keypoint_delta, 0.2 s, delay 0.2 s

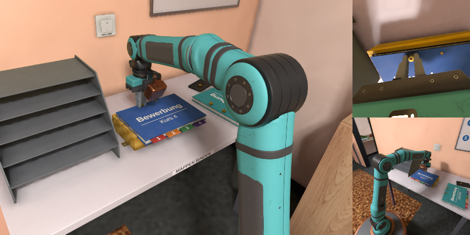R -94 546 900, 0 100 0, 72 0 69, 15. Base. Camera 641, 4 56 83, 100 -8 0

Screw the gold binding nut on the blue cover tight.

R501501501491501491507501507
